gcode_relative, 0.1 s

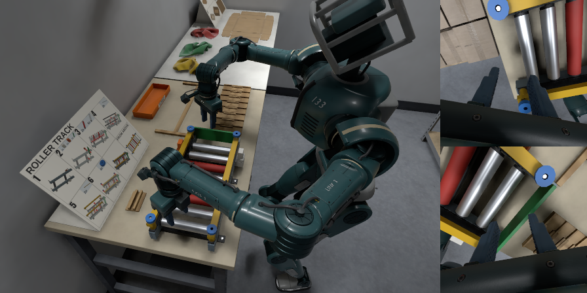R 443 -118 164, 0 -1 -100, 61 -79 1, 43. L 519 288 167, 0 1 -100, -64 -77 0, 43. Base. Camera 402 707 843, 0 -71 -70, -100 0 0

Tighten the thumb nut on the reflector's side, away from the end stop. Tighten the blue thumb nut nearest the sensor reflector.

T1 G91 G1 X-5.7 Y1.8 Z0.7 A-0.1 B0.3 C9.8 S43.1
T2 G91 G1 X-6.0 Y2.2 Z0.8 A0.0 B-0.1 C9.9 S42.6
